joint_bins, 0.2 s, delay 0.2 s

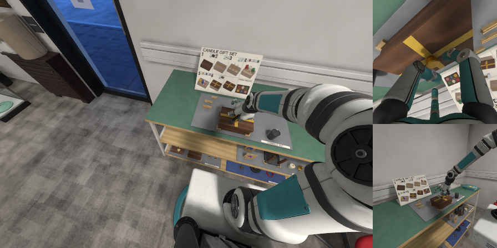R joints -4 0 132 -4 21 6, 540 31 116, 46 1 -89, 89 3 46, 91, tips 0 8 126, 35 -11 147, 44 61 148, -45 62 148, -35 -11 146. Torso joints 563. Base. Camera 10 206 697, 54 15 -83, 27 -96 0

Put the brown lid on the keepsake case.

128 113 120 130 151 126 150 128 120 128 134 126 128 131 132 128 125 133 128 122 126 128 128 128 128 128
